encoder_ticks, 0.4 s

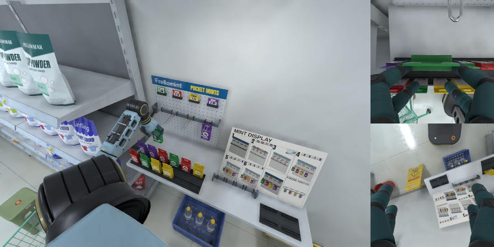R joints -14 146 46 101 -33 94 134, 375 -169 592, 0 0 -100, 0 100 0, 112, tips 19 -66 131, 19 66 131, -19 66 131, -19 -66 131. L joints -12 39 40 104 43 -97 89, 375 563 233, 29 9 -95, 34 -94 1, 52, tips 19 33 131, 19 -35 131, -19 -28 131, -19 28 131. Torso joints 852. Base. Head 45 40. Camera 112 62 762, 54 54 -64, 71 -71 0
1893,3715,2575,3196,1675,3115,3577,112,19,-66,131,19,66,131,-19,66,131,-19,-66,131,1909,2491,2498,3237,2533,950,3065,52,19,33,131,19,-35,131,-19,-28,131,-19,28,131,852,0,0,2048,2561,2502

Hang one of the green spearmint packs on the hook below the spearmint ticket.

1894,3714,2574,3196,1674,3115,3576,112,19,-66,131,19,66,131,-19,66,131,-19,-66,131,1980,2586,2513,3001,2561,1010,2928,37,19,30,131,19,-30,131,-19,-30,131,-19,29,131,852,0,0,2048,2559,2503
